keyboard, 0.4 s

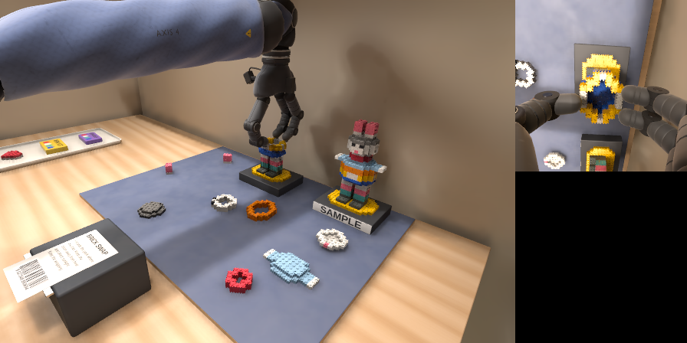R 40 239 670, 0 100 1, 67 -1 74, 43, tips 0 -34 159, 15 32 160, -15 32 160. Base. Camera 356, 1 43 90, 100 -2 0

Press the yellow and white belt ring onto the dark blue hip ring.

> f7 x14
